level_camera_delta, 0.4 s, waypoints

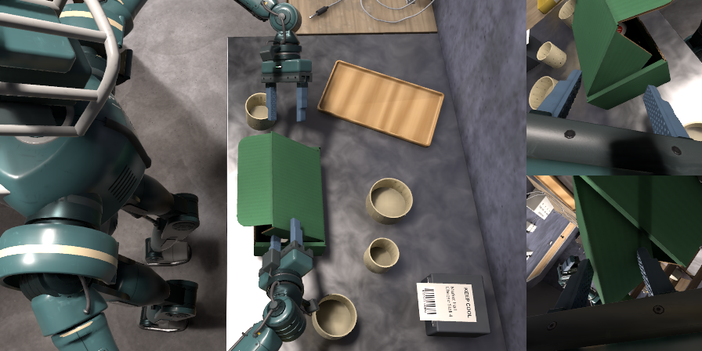R 53 980 312, 5 46 89, -61 72 -34, 54. L 58 956 580, 2 56 -83, -72 58 38, 75. Base. Camera 1971, 1 91 41, 100 -1 0

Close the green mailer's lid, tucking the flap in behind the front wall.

R500501500500500500499 L489457449539473540530 B500500500
